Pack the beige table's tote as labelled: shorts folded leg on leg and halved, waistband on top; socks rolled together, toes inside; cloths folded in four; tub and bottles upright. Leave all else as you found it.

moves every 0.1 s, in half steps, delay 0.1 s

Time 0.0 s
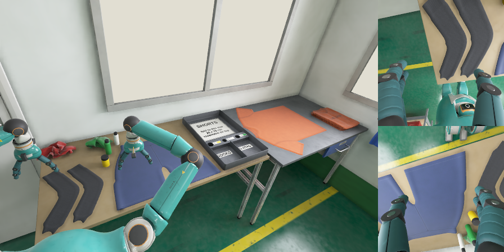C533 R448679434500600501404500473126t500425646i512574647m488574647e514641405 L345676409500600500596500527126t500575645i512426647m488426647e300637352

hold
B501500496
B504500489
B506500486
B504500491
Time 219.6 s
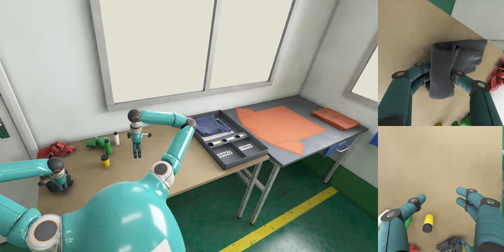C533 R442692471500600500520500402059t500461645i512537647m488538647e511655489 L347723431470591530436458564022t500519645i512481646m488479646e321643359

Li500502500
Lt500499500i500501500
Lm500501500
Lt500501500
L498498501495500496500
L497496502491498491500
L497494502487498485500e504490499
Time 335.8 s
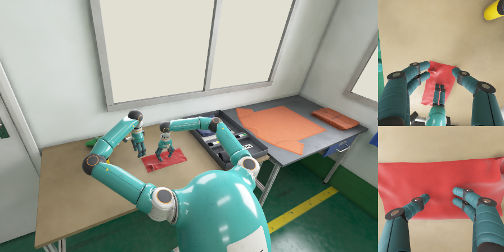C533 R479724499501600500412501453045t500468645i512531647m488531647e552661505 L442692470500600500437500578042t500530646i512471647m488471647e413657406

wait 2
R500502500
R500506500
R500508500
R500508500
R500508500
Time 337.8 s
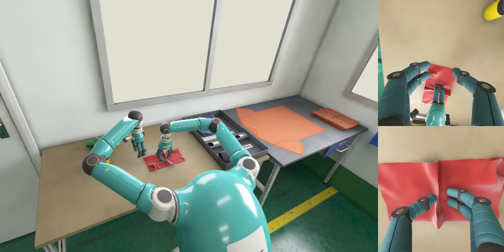C533 R478726498500600500412500452019t500482644i512519645m488519645e553662505 L443692470500600500437500578042t500530646i512471647m488471647e413657406

Rt500497502i500501502m500501502
R501508502
Rt500496501i500502501m500503501
Rt500494501i500505501m500505501
Rt500493501i500506501m500506501
R501508502t500493501i500506501m500506501
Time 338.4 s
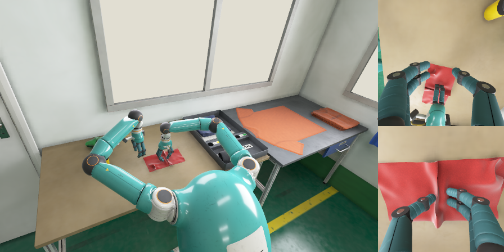C533 R478726498500600500412500452024t500479644i512520645m488520645e553662505 L443692470500600500437500578042t500530646i512471647m488471647e413657406

Rt500493502i500506502m500506502
Rt500497501i500503501m500503501
Rt500502500i500499500m500499500
R501508502t500508498i500495499m500495499
Rt500510497i500493498m500493498
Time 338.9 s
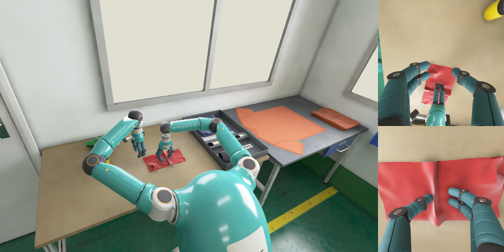C533 R478726498500600500412500453028t500476645i512522646m488522646e552662505 L443692470500600500437500578042t500530646i512471647m488471647e413657406

Rt500511497i500492498m500492498
Rt500511497i500490498m500490498
Rt500507498i500494499m500494499
R502506499t500502500i500497500m500497500
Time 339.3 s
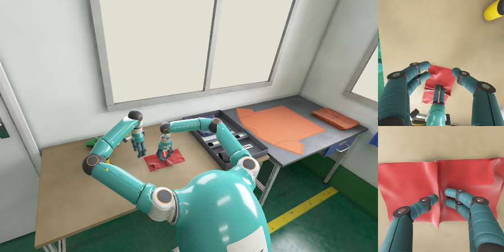C533 R478727499500600500412500453005t500490641i512512643m488512643e553662505 L443692470500600500437500578042t500530646i512471647m488471647e413657406

Rt500499502i500500502m500500502
R500506500t500497503i500502502m500502502
Rt500496502i500503502m500503502
Rt500495502i500504502m500504502
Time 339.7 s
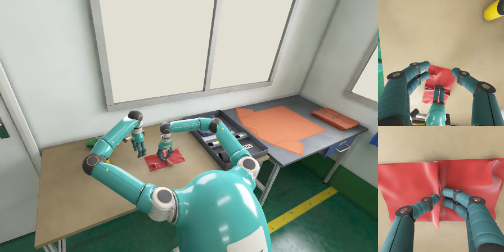C533 R478726498500600500412500453005t500489643i512511644m488511644e552662505 L443692470500600500437500578042t500530646i512471647m488471647e413657406

Rt500493502i500506502m500506502
Rt500492503i500507502m500507502
Rt500495503i500505502m500505502
Rt500495502
R503508500t500500501i500500501m500500501
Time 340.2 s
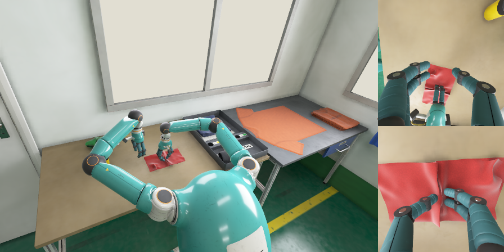C533 R478726498500600501412500453012t500485644i512514645m488514645e552662505 L443692470500600500437500578042t500530646i512471647m488471647e413657406

Rt500503499i500497499m500497499
Rt500506498i500495499m500495499
Rt500511496i500491497m500491497
R501506502t500512495i500490497m500490497
Rt500514493i500488495m500488495
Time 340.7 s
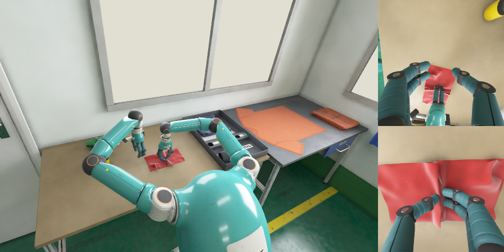C533 R479727498500600500412500452000t500492642i512508643m488509644e553662505 L443692470500600500437500578042t500530646i512471647m488471647e413657406

R500506500t500514494i500489496m500488496
Rt500514494i500489496m500488496
R500506500m500489496
hold
R500508500t500514493i500488495m500488495
Rt500515492i500487495
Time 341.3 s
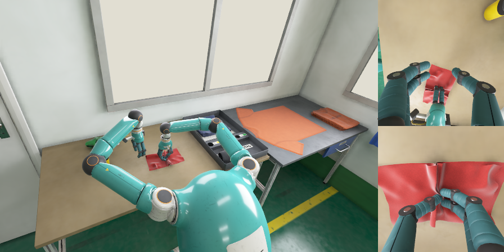C533 R478726498500600500412500453000t500494642i512506644m488506644e553662505 L443692470500600500437500578042t500530646i512471647m488471647e413657406

Rm500487495
hold
Ri500487494
R500506500t500516491m500487494
hold
R500508500
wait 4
R500498500
R500494500
R500492500
R500486500i500487494
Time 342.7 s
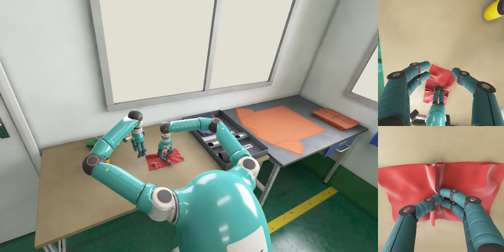C533 R478725498500600500412500453000t500494642i512506644m488505644e552662505 L442692470500600500437500578042t500530646i512471647m488471647e413657406

R500476500
R501466502
R501462502
R500462500
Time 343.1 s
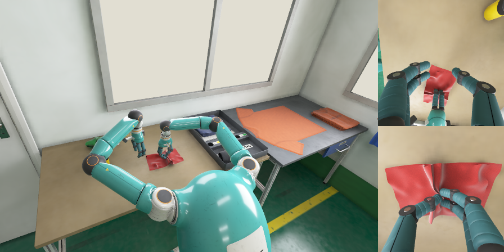C533 R479720499500600500412500453000t500494642i512506644m488505644e553659505 L442692470500600500437500578042t500530646i512471647m488471647e413657406

R500462500
R498462501
R498462501
R500462500e499476491
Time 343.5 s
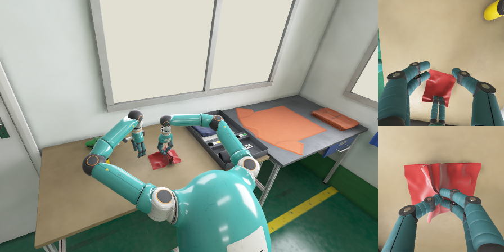C533 R479711499500600500412500453000t500494642i512506644m488505644e553655504 L443692470500600500437500578042t500530646i512471647m488471647e413657406

R502456499500496500500e501476492
R504450499500492500500e502478493
R504450499500490500500e501476492
R504450499500490500500e499478491
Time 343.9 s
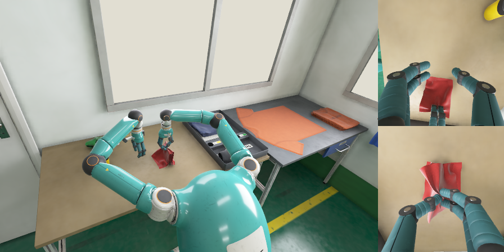C533 R479701498500600500414500449000t500494642i512506644m488505644e553650502 L443692470500600500437500578042t500530646i512471647m488471647e413657406

R504450499499490498500e500480490
R504448499500490500500e499476488
R503450498500490500500e499478488
R506450498500490500500e499478488
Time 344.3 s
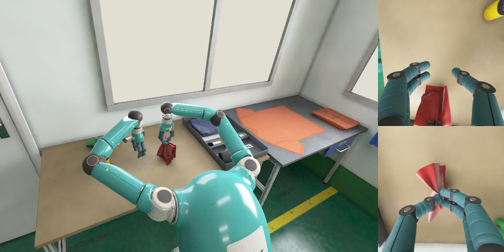C533 R480690498500600500418500443000t500494642i512506644m488505644e553645499 L442692470500600500437500578042t500530646i512471647m488471647e413657406

R509460499500488500500
R512468499500486500500
R513472498500484500500
R512474496500486500500
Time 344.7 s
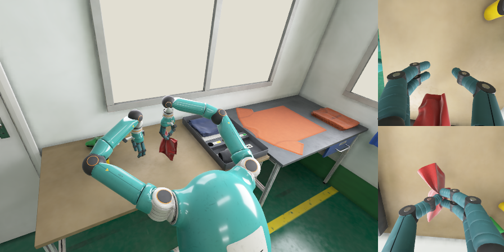C533 R482681498500600500424500435000t500494642i512506644m488505644e555642498 L442692470500600500437500578042t500530646i512471647m488471647e413657406

R506484498500492500500
hold
hold
hold
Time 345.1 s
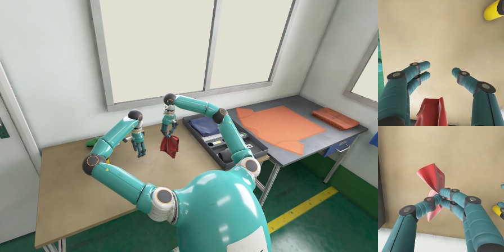C533 R483678497500600500428500431000t500494642i512506644m488505644e555641498 L442692470500600500437500578042t500530646i512471647m488471647e413657406

hold
hold
hold
hold
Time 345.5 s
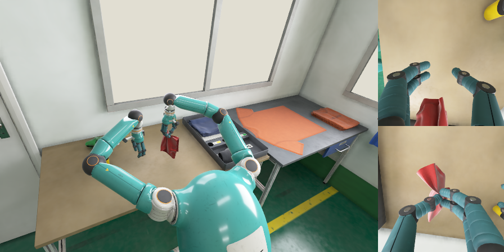C533 R483678497500600500428500431000t500494642i512506644m488505644e555641498 L442692470500600500437500578042t500530646i512471647m488471647e413657406

hold
hold
hold
hold
R510494497500492500500
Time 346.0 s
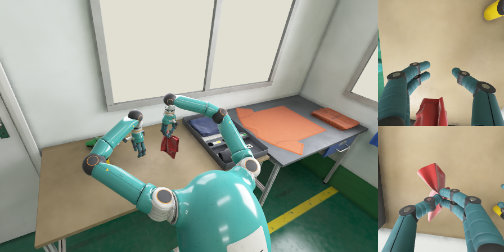C533 R483678497500600500428500431000t500494642i512506644m488505644e555641498 L442692470500600500437500578042t500530646i512471647m488471647e413657406

R522490496500484500500
R535484494500478500500
R544480493500472500500
R549478492500470500500
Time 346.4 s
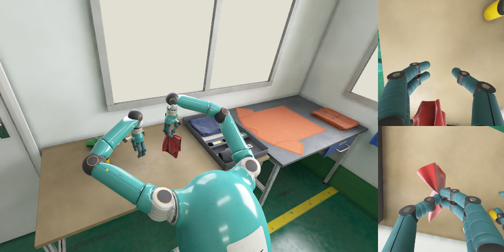C533 R491675496500600500440500420000t500494642i512506644m488505644e561640501 L442692470500600500437500578042t500530646i512471647m488471647e413657406

R550480491499468498500e543490511
R550482491499468498500e544492510
R551484492500470500500e544496510
R553488491500470500500
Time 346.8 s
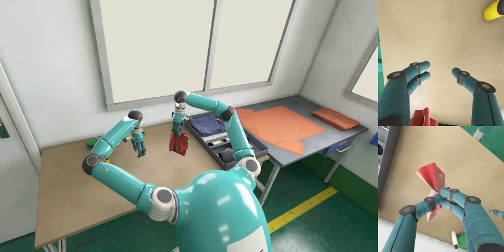C533 R500671494500600500458500409000t500494642i512505644m488505644e571639503 L442692470500600500437500578042t500530646i512471647m488471647e412657406

R555492490500468500500
R555496490499468498500e549500509
R556498491499470498500i500487494e556488501
R557498490500470500500e557492500
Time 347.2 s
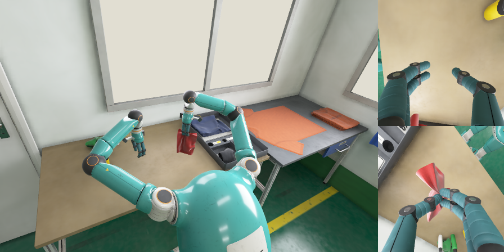C533 R514670492500600500484500401000t500494642i512505644m488505644e582638504 L442692470500600500437500578042t500530646i512471647m488471647e413657406

R559500489500468500500e552504504
R559500489499468498500e550508503
R559500489499470498500
R562500490499470498500m500487494
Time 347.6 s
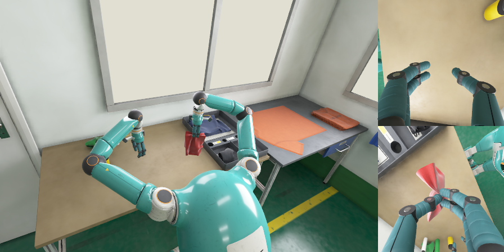C533 R525670489500600500505500400000t500494642i512505644m488505644e594639505 L442692470500600500437500578042t500530646i512471647m488471647e413657406

R562498490500468500500
R563498488500468500500
R563500488499470498500
R566500489499470498500
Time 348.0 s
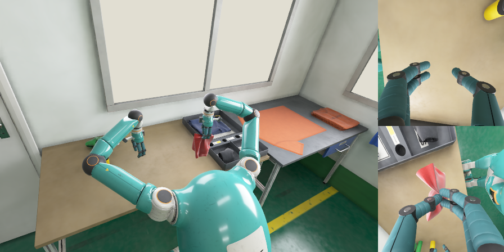C533 R541670486500600500531500405000t500494642i512505644m488505644e606642504 L443692470500600500437500578042t500530646i512471647m488471647e413657406

R563500488499470498500e559508486
R546500491499478498500
R528500494500488500500
R513500498500494500500
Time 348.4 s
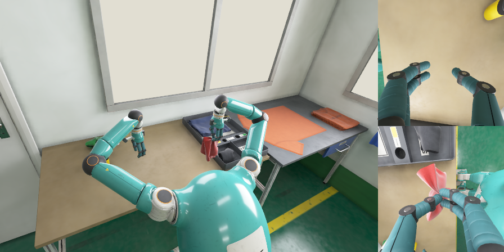C533 R552670484500600500547500412000t500494642i512505644m488505644e616644502 L443692470500600500437500578042t500530646i512471647m488471647e413657406

hold
R498500501499500498500
hold
R500500500
